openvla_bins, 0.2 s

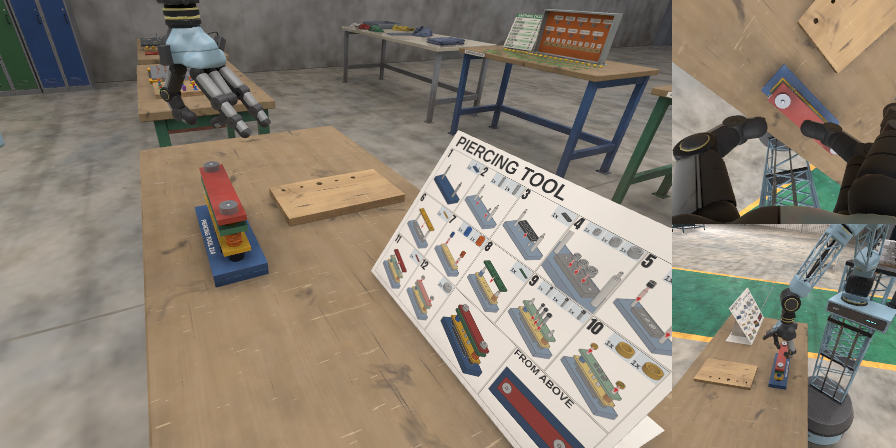R -266 -202 757, 1 84 54, 91 21 -36, 41, tips 0 -33 158, 30 124 157, 0 31 160, -30 123 159. Base. Camera 471, 1 -84 -54

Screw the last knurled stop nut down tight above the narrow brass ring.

done
